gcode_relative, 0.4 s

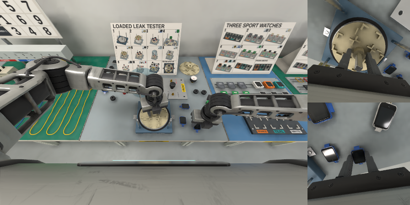R 290 -224 20, 0 0 -100, -11 -99 0, 33. L 343 -2 56, 1 0 -100, 26 -97 0, 39. Base. Head 0 58. Camera 109 0 527, 53 0 -85, 0 -100 0

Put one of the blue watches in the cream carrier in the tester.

T1 G91 G1 X-1.0 Y0.0 Z6.9 A0.0 B0.0 C0.0 S22.9
T2 G91 G1 X0.0 Y0.0 Z9.0 A0.0 B0.0 C0.0 S39.0
